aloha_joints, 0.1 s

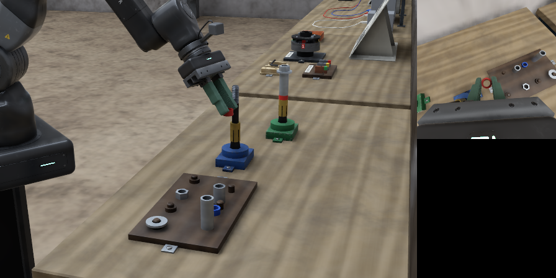R joints -52 33 111 -84 20 -69, 452 369 167, 58 20 -79, 32 -95 0, 23. Torso joints 501. Camera 1432 -344 538, -78 53 -34, 56 83 -1
[-0.908, 0.582, 1.939, -1.465, 0.348, -1.205, 0.20, 0.501]

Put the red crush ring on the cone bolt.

[-1.020, 0.521, 1.900, -1.193, 0.398, -1.461, 0.00, 0.501]
